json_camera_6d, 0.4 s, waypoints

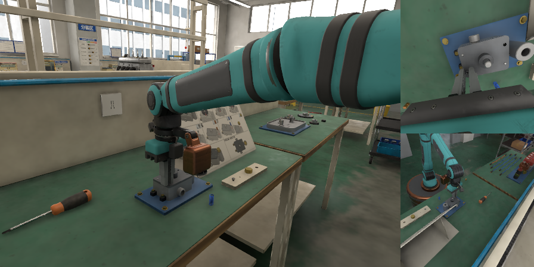R -92 128 679, -4 96 29, 65 -19 74, 10. Camera 390, 4 -96 -28
{"arm": {"position": [-0.092, 0.128, 0.679], "rotation": [-0.759, -0.215, 0.615, 0.650, -0.191, 0.735], "gripper": 0.010}}

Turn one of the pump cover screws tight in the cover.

{"arm": {"position": [-0.092, 0.128, 0.679], "rotation": [-0.875, -0.172, 0.452, 0.482, -0.228, 0.846], "gripper": 0.025}}
